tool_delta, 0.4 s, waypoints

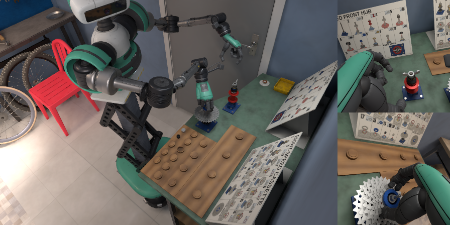R 109 851 790, 1 100 -2, 14 -2 -99, 39, tips 15 19 125, 24 72 125, 6 74 125, -10 43 56, -22 41 51. L 243 724 977, -19 90 -38, -89 1 46, 40, tips 15 -9 117, 15 -85 118, 6 -43 75, -9 -40 66, -21 -39 60. Base. Camera 995, -8 74 67, 99 10 0

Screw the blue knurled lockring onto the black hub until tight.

R499498501501502402506t499497499i500504500m500501500r500498506l501498507 L500500499500500500499t500499500i500500500m500500500r500500499l500500500 B500500500
